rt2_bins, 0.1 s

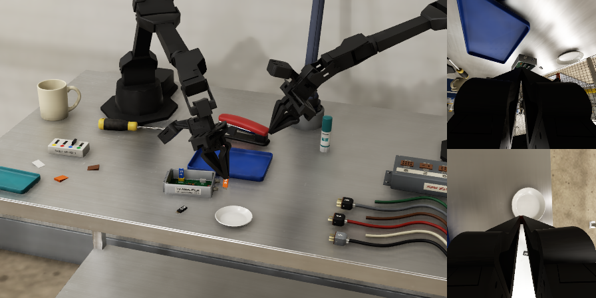R 506 -89 943, 19 39 -90, 98 -2 20, 3. L 335 -23 983, 31 -57 -76, 88 48 0, 0. Camera 1862 298 1742, -85 -24 -46, -28 96 2

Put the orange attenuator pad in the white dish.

0 134 134 123 127 123 123 255 128 129 128 129 128 128 255
